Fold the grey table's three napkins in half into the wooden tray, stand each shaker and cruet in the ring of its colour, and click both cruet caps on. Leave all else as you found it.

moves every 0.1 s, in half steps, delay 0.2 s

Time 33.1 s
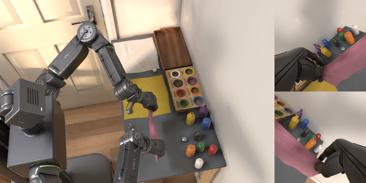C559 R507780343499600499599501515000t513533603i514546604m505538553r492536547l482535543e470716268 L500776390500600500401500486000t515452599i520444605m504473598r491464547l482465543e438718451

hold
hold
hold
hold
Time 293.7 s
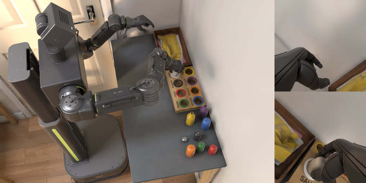C559 R536815469505600501598495517028t512517604i520557605m504559605r491536547l482535543e499746394 L502779517560579512423562484017t512481605i513439606m505464562r492466555l482467550e403810509

Rt500499500i500501500m500501500
Rt500499500i500502500
Rt500499500i500502500m500502500
Rt500498500i500502500m500502500
Rt500495500i500507500m500507500r500500501l500499501
Rt500491500i500511500m500510500r500499504
Rt500494500i500510500r500499503l500498504
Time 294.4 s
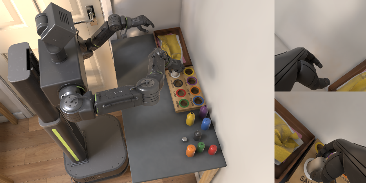C559 R536815469505600501598495517033t512515605i520559605m505561606r491536547l482535543e499746394 L502779517560579512423562484017t512481605i513439606m505464562r492466555l482467550e403810509

Rr500499505l500499503
Rr500499504
Rr500499504l501500504
hold
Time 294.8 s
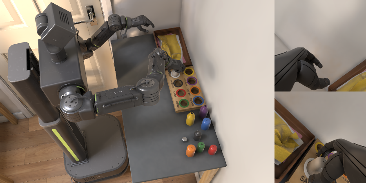C559 R536815469505600501598495517050t512508605i520570605m505571606r491535551l481533546e499746394 L502779517560579512423562484017t512481605i513439606m505464562r492466555l482467550e403810509

Rr500500502
hold
hold
hold
hold
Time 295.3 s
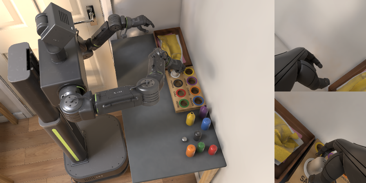C559 R536815469505600501598495517051t512507605i520570605m505571606r491534556l482533550e499746394 L502779517560579512423562484017t512481605i513439606m505464562r492466555l482467550e403810509

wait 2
R498480498t501499500i500502500m501501500
R498462496
R498438496
R495426488500502498500
R489426463500506496500e507448458
R481436430501510492500e509444437
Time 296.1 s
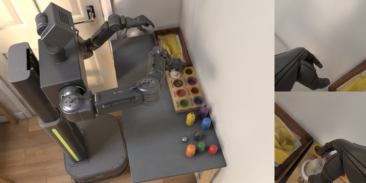C559 R536810469505600501598494518053t513507605i520572605m506572606r491534556l482533550e499743393 L502779517560579512423562484017t512481605i513439606m505464562r492466555l482467550e403810509

R478450400501514488500e506428422
R479464380501518486500e498412420
R482474366501522486500e490404425
R487480359501524488500e487422417
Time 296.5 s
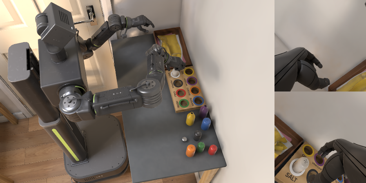C559 R534800461510600501599490513053t513507605i520572605m506572606r491534556l482533550e500735385 L502780517560579512423562484017t512481605i513439606m505464562r492466555l482467550e403811509

R491484355499526490500e487450411
R496488353499528490500e483458412
R500490354499530490500e478458418
R500492354497530490500e476466418
